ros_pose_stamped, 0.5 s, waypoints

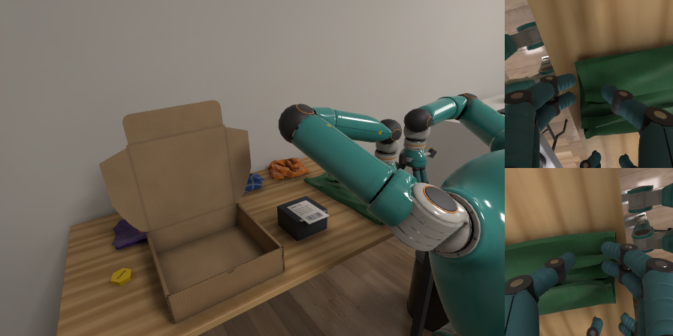R 341 -112 878, 0 0 -100, -97 22 0, 28, tips 0 -23 146, 12 22 146, -12 22 146. L 340 19 872, 0 -2 -100, 95 -30 1, 28, tips 0 23 146, 12 -22 147, -12 -22 147. Base. Camera -165 726 1362, 82 -42 -39, -49 -87 -9
right_pose: {position: {x: 0.3406, y: -0.1120, z: 0.8780}, orientation: {x: -0.623, y: 0.782, z: -0.003, w: 0.000}}
right_gripper: {position: 0.0277}
right_thumb: {thumb_x: 0.0000, thumb_y: -0.0230, thumb_z: 0.1456}
right_index: {index_x: 0.0115, index_y: 0.0217, index_z: 0.1464}
right_middle: {middle_x: -0.0115, middle_y: 0.0220, middle_z: 0.1463}
left_pose: {position: {x: 0.3395, y: 0.0192, z: 0.8718}, orientation: {x: 0.805, y: 0.593, z: -0.007, w: 0.010}}
left_gripper: {position: 0.0275}
left_thumb: {thumb_x: 0.0000, thumb_y: 0.0228, thumb_z: 0.1457}
left_index: {index_x: 0.0115, index_y: -0.0218, index_z: 0.1467}
left_middle: {middle_x: -0.0115, middle_y: -0.0220, middle_z: 0.1466}
base: {forward: 0.0000, left: 0.0000, turn_left: 0.000}

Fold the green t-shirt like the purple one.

right_pose: {position: {x: 0.3252, y: -0.1030, z: 0.8530}, orientation: {x: -0.646, y: 0.763, z: -0.004, w: 0.001}}
right_gripper: {position: 0.0281}
right_thumb: {thumb_x: 0.0000, thumb_y: -0.0233, thumb_z: 0.1457}
right_index: {index_x: 0.0115, index_y: 0.0220, index_z: 0.1465}
right_middle: {middle_x: -0.0115, middle_y: 0.0222, middle_z: 0.1462}
left_pose: {position: {x: 0.3417, y: 0.0133, z: 0.8496}, orientation: {x: 0.767, y: 0.642, z: 0.000, w: -0.002}}
left_thumb: {thumb_x: 0.0000, thumb_y: 0.0232, thumb_z: 0.1460}
left_index: {index_x: 0.0115, index_y: -0.0221, index_z: 0.1468}
left_middle: {middle_x: -0.0115, middle_y: -0.0217, middle_z: 0.1467}
base: {forward: 0.0001, left: 0.0000, turn_left: 0.000}
